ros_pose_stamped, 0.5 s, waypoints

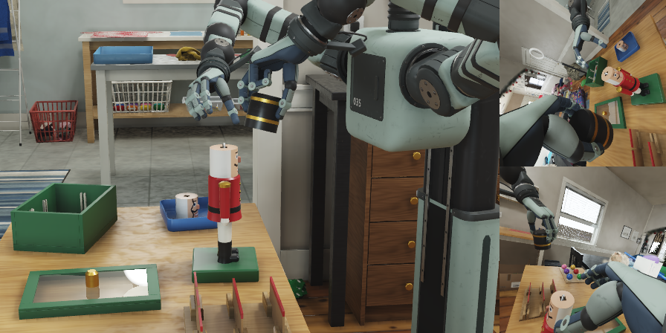R 454 49 285, -13 67 -73, 79 52 33, 72, tips 13 -3 104, 17 82 105, 3 82 105, -11 82 102. L 449 270 332, 26 9 -96, -55 83 -7, 45, tips 12 -11 105, 20 -69 106, 6 -69 105, -8 -36 46. Base. Camera 839 1337 530, -31 -92 -25, -95 32 0
right_pose: {position: {x: 0.4541, y: 0.0493, z: 0.2854}, orientation: {x: -0.392, y: -0.843, z: -0.298, w: 0.217}}
right_gripper: {position: 0.0723}
right_thumb: {thumb_x: 0.0127, thumb_y: -0.0032, thumb_z: 0.1044}
right_index: {index_x: 0.0174, index_y: 0.0815, index_z: 0.1053}
right_middle: {middle_x: 0.0033, middle_y: 0.0817, middle_z: 0.1054}
right_ring: {ring_x: -0.0106, ring_y: 0.0821, ring_z: 0.1023}
left_pose: {position: {x: 0.4485, y: 0.2698, z: 0.3324}, orientation: {x: -0.293, y: 0.946, z: 0.005, w: 0.142}}
left_gripper: {position: 0.0451}
left_thumb: {thumb_x: 0.0118, thumb_y: -0.0110, thumb_z: 0.1046}
left_index: {index_x: 0.0199, index_y: -0.0688, index_z: 0.1055}
left_middle: {middle_x: 0.0056, middle_y: -0.0687, middle_z: 0.1053}
left_ring: {ring_x: -0.0082, ring_y: -0.0359, ring_z: 0.0464}
base: {forward: 0.0000, left: 0.0000, turn_left: 0.000}

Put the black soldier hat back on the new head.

right_pose: {position: {x: 0.4469, y: 0.0214, z: 0.2157}, orientation: {x: -0.578, y: -0.601, z: -0.445, w: 0.326}}
right_gripper: {position: 0.0728}
right_middle: {middle_x: 0.0035, middle_y: 0.0821, middle_z: 0.1054}
right_ring: {ring_x: -0.0106, ring_y: 0.0822, ring_z: 0.1023}
left_pose: {position: {x: 0.4545, y: 0.2161, z: 0.3254}, orientation: {x: -0.550, y: 0.829, z: 0.004, w: 0.104}}
left_gripper: {position: 0.0301}
left_thumb: {thumb_x: 0.0128, thumb_y: -0.0320, thumb_z: 0.1007}
left_index: {index_x: 0.0189, index_y: -0.0584, index_z: 0.1043}
left_middle: {middle_x: 0.0058, middle_y: -0.0585, middle_z: 0.1032}
left_ring: {ring_x: -0.0082, ring_y: -0.0360, ring_z: 0.0463}
base: {forward: -0.0002, left: -0.0001, turn_left: 0.000}
